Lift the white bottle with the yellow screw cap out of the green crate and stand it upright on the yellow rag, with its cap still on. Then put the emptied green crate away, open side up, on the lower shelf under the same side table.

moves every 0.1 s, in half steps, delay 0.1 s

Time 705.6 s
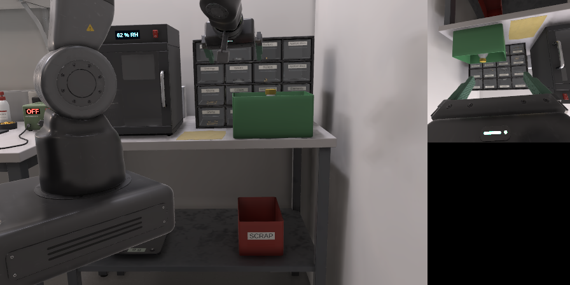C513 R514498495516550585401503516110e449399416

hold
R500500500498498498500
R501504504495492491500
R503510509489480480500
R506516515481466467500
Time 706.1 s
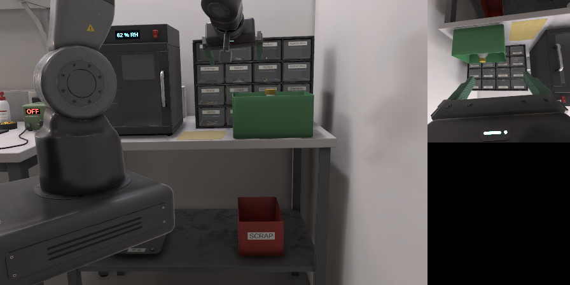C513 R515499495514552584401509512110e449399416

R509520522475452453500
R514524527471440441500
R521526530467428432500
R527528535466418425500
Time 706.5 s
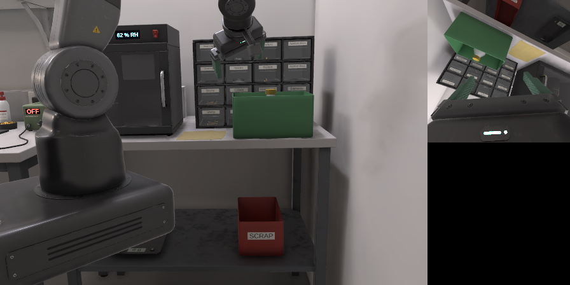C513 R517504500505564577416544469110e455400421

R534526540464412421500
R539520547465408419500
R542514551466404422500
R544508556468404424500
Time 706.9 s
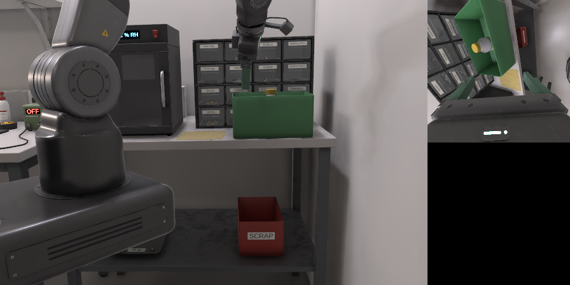C513 R525509510502581558490558419110e463403432

R543502560469410430500
R539496561472418437500
R531494556474428445500
R525490547479440456500
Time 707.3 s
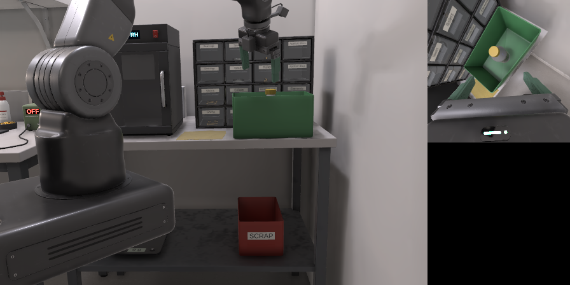C513 R534509523512590543567524430110e467407445

R516490537483456467500
R510492524489472478500
R504496511496488489500
hold
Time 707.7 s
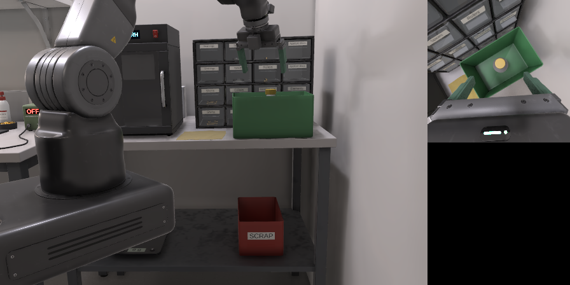C513 R538508531520591537588500452110e468410451

hold
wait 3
R499498496
hold
R498496498
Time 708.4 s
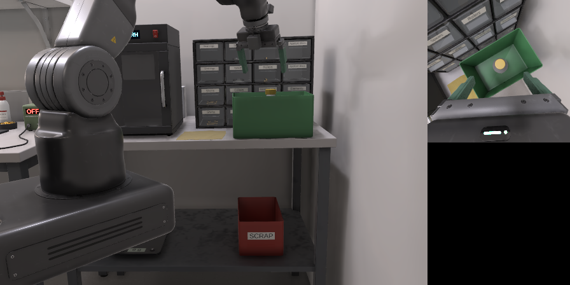C513 R538508531520591537588500452110e468410452

hold
hold
R502508502500500500470
R503522505500504500500
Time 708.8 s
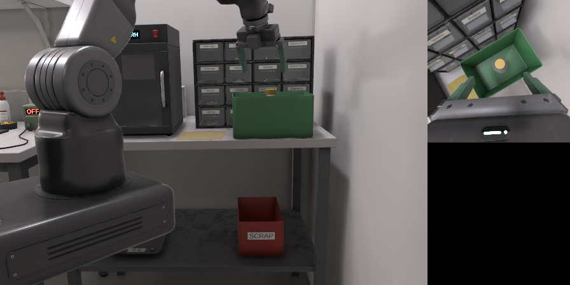C513 R538507531521591537588500452110e468410451

R508540511500508500500
R512554516502512500500
R513566518502514500500
R515570519500514498500
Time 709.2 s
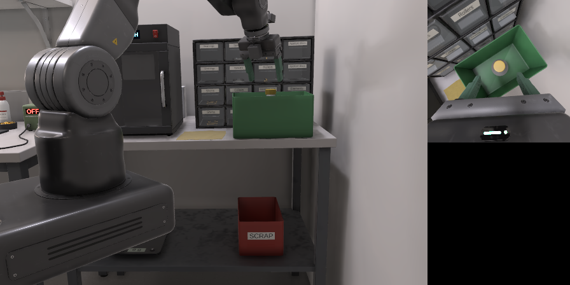C513 R540516533522591536585500447080e471413457

R515566521500514498500
R513560518500512500495
R512550514500508500500
R508538511500504500492
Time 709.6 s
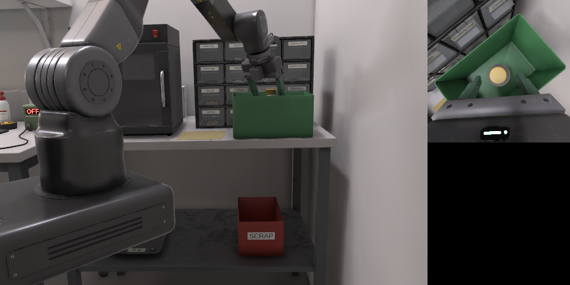C513 R543531538526591533579500439080e476421467

R507526509
R505520507
R504510503
hold
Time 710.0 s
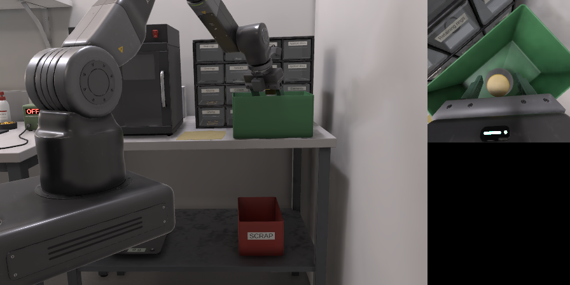C513 R545538540527591533578500437072e479425471

hold
R498498498502500498479
hold
R498498498500500500500
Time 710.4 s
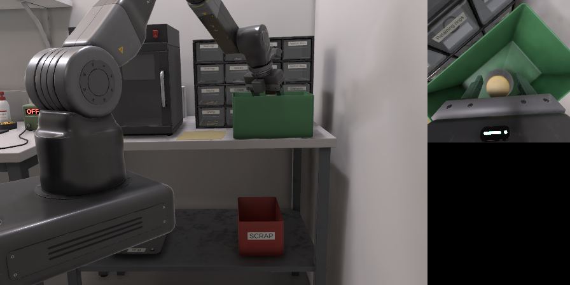C513 R545538541527590533578500437072e479426471

hold
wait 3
R500498498500500500495
hold
hold
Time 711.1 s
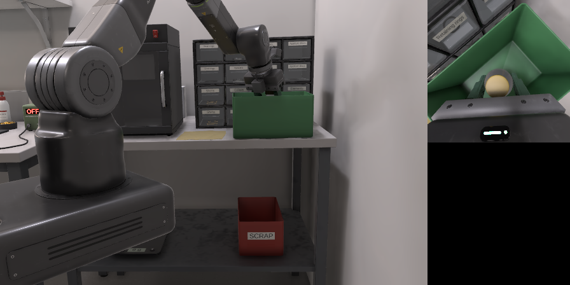C513 R545538541527590533578500437054e479425471

hold
R498486498500500500492
R498470498
R500446500
R498426500
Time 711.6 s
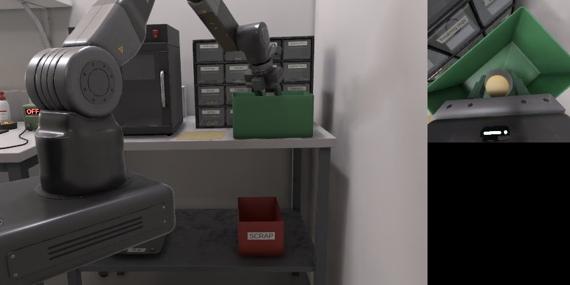C513 R545536540527590533578500437054e478424470

R496404499
R492394499
R482400497
R472414497
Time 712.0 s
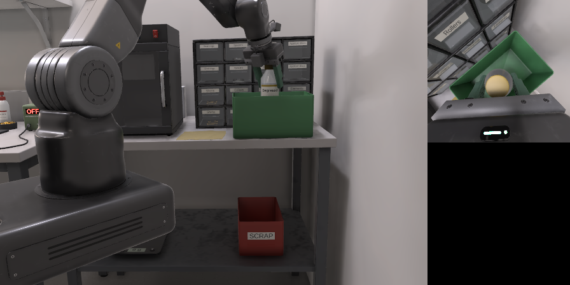C513 R544517541527590533578500437054e473417463

R474438500
R482462499
R490484498
R496494499
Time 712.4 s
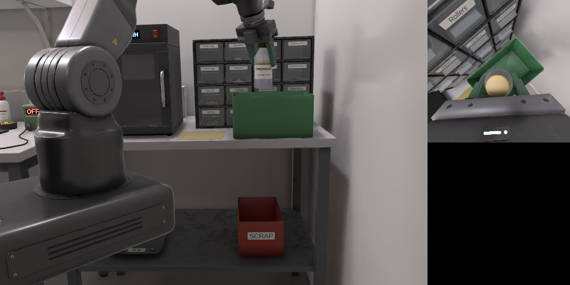C513 R539503541527590533578500437054e468413457

hold
hold
R490496496500496500500
R478496498500490500500
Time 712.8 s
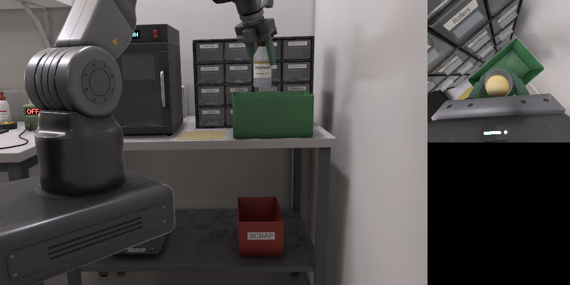C513 R539503541527590533578500437054e467413457

R458496499500480500500
R441496499500472500500
R429496499500466500500
R423496500502462500500
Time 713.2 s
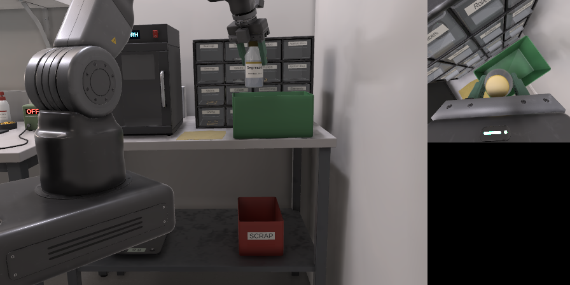C513 R530503541522591536586500449054e464410454

R423498500500462500500
R425500498500462500500
R429504499500462500500
R434508497500462502500
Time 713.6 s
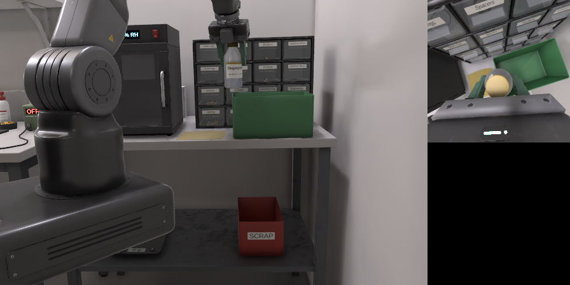C513 R516502541513590541596500472054e459407450

R440514496500462502500
R448518498500464500500
R458518497500468500500
R468518497500476500500
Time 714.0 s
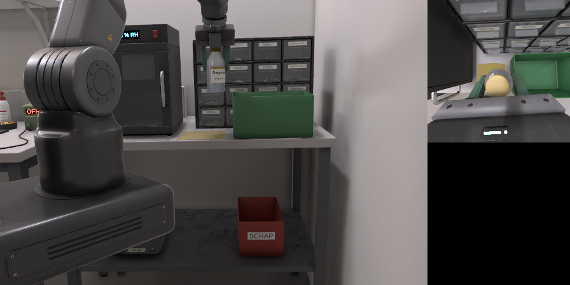C513 R501506541499590543600500504054e456407449

R474520496500486500500
R474526498500494500500
R472548497
R468574497
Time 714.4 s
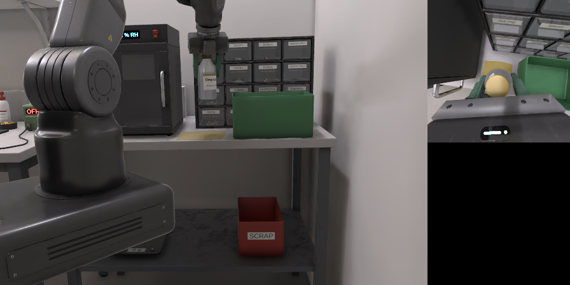C513 R494511541493590542599500516054e456407450

R476588498
R486590498
R494572497
R499550496
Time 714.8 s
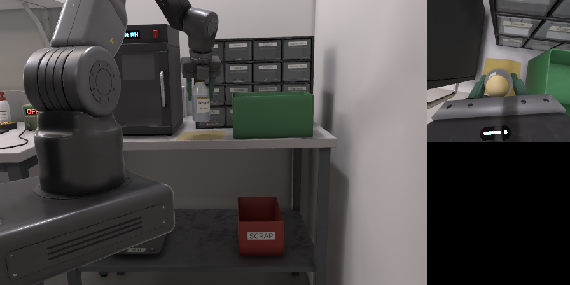C513 R489530541493591542599500516054e457412460

R499532496
R498522498
R500510498
hold
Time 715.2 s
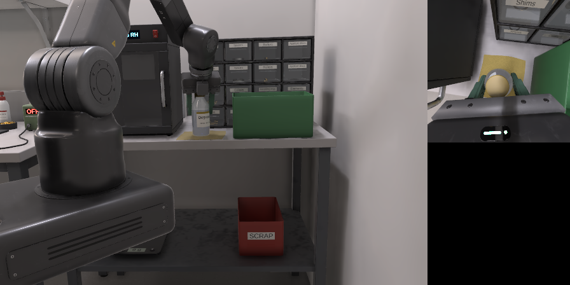C513 R489539541493591542599500516054e459415465

hold
hold
R498500498500500500531
hold
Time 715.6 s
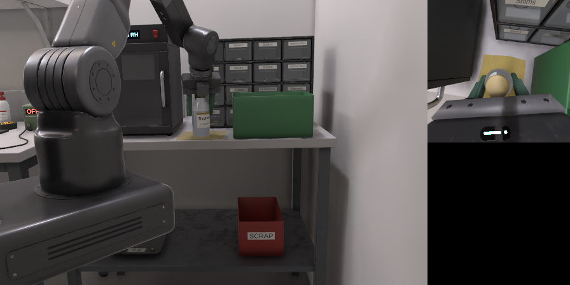C513 R489539541493590542599500516054e459415465

hold
hold
R500500498
hold
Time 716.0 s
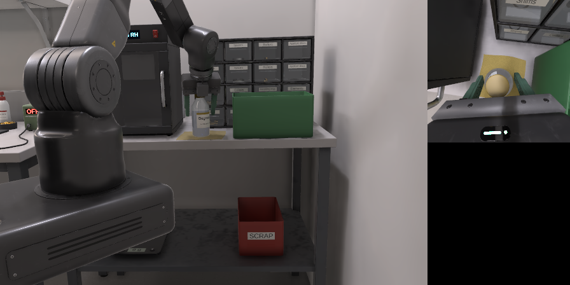C513 R489539541493590542599500516079e459415465

R501494496
R501486492
R501470484
R502450476
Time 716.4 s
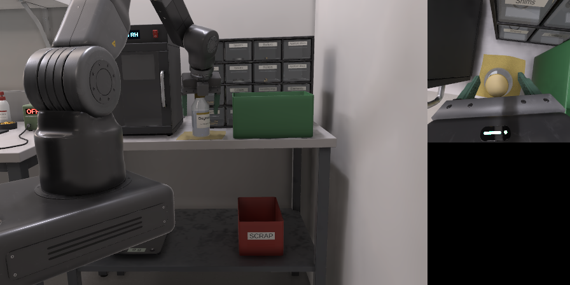C513 R489539540493590542599500516085e459414464

R509434467500500500497
R518424462
R526428464
R533438469
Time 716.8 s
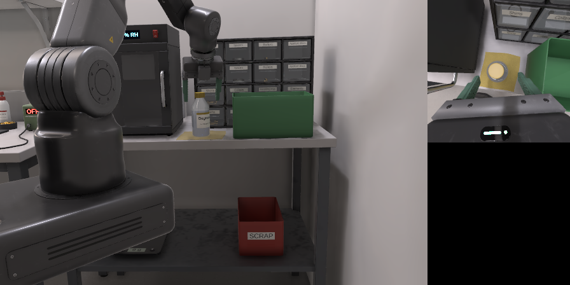C513 R491525534493590542599500516085e457408453

R534456477
R525472486500500500488
R511486492
hold
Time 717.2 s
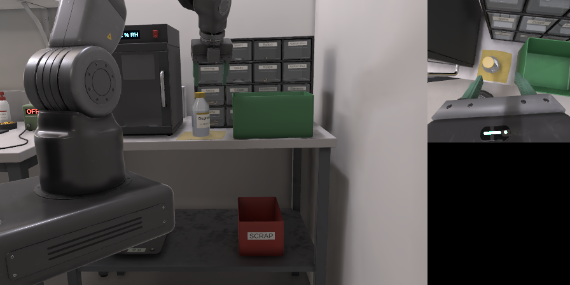C513 R498515529493590542599500516070e457405445

R500498498
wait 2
R502498498
R511500496501502496500
R526504490499508492500
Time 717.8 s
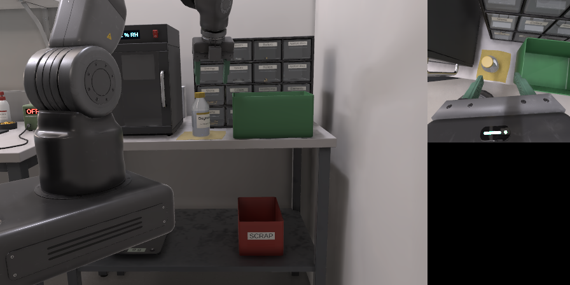C513 R498515529493590542599500516070e457405445

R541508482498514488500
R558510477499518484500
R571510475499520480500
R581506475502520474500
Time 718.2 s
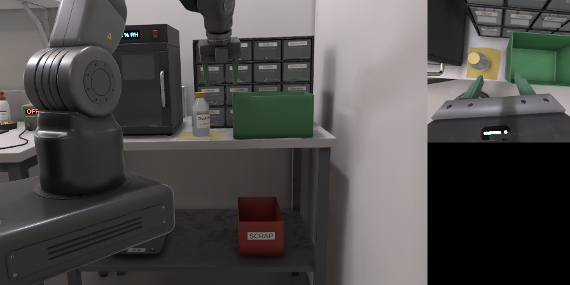C513 R507516526505591541599491507070e458405445

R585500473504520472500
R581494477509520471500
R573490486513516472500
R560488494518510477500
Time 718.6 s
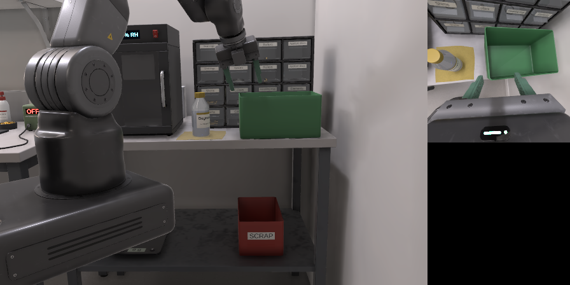C513 R526517521529586542596472491070e460406445

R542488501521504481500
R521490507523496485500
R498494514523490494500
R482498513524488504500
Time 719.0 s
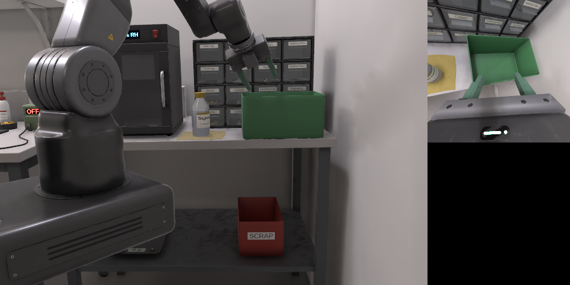C513 R535515521541574553591461484070e464407445

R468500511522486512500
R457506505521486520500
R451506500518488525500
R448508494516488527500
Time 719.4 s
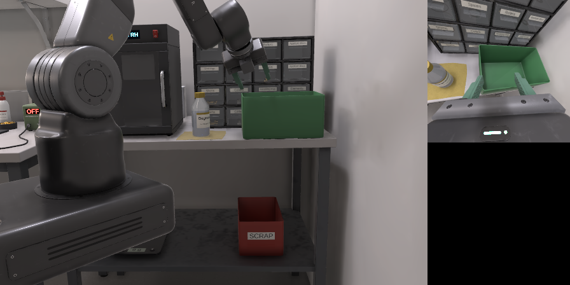C513 R529515524530567568595471486070e467407444

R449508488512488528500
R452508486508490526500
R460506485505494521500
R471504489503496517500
